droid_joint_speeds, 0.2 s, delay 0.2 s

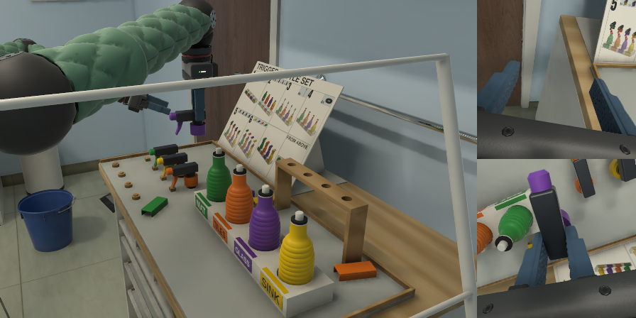R joints 103 28 -89 96 -78 96 -122, 775 -11 220, 0 0 -100, -18 98 0, 21. L joints 86 87 -94 137 19 -58 -99, 678 442 115, 91 10 -41, 11 -99 0, 78. Torso joints 570. Base. Camera 751 -970 498, 11 92 -38, 99 -12 0

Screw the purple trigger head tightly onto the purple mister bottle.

[-0.01, 0.26, 0.03, -0.12, -0.04, 0.09, -0.26, 1.00, 0.00, 0.00, 0.00, 0.00, 0.00, 0.00, 0.00, 0.29, 0.000, 0.000, 0.000, 0.00]
